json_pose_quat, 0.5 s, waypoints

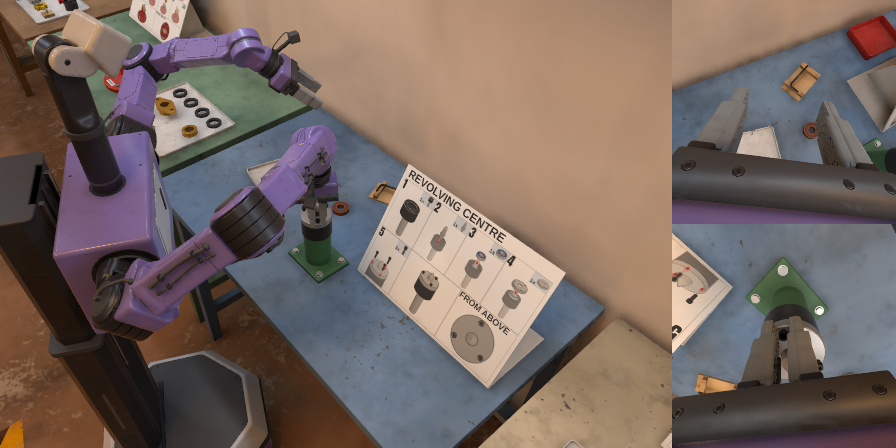R 457 -1 977, 0 0 -100, -99 15 0, 13. L 529 315 1101, 75 -15 -65, -19 -98 0, 68. Base. Camera 281 -899 1883, 17 68 -71, 97 -25 -1
{"right": {"position": [0.457, -0.001, 0.977], "rotation": [0.002, -0.650, 0.760, -0.001], "gripper": 0.013}, "left": {"position": [0.529, 0.315, 1.101], "rotation": [0.041, 0.903, -0.087, 0.418], "gripper": 0.068}, "base": [0.000, 0.000, 0.000]}

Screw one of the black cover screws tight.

{"right": {"position": [0.458, 0.000, 0.978], "rotation": [0.002, -0.977, 0.211, 0.001]}, "left": {"position": [0.529, 0.314, 1.102]}}
